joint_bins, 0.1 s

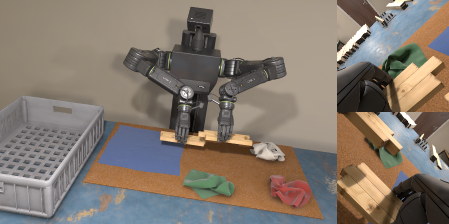R joints 106 18 -115 102 61 -63 92, 543 0 63, 0 0 -100, 100 7 0, 55, tips 13 6 105, 18 75 108, 3 72 105, -10 72 102, -23 73 92. L joints 116 37 -121 100 73 -56 71, 595 150 127, 0 0 -100, -100 0 0, 56, tips 13 -6 105, 17 -77 108, 3 -73 106, -10 -74 103, -23 -75 92. Torso joints 621. Base. Camera 1918 11 807, -91 -6 -41, -12 99 10

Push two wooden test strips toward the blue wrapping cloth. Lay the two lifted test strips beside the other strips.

128 128 128 128 128 128 128 126 128 128 128 128 128 128 128 128 128 128 128 128 128 128 128 128 128 128 128 128 128 128 129 128 128 128 128 128 128 128 128 128 128 128 128 128 128 128 128 128 106 128
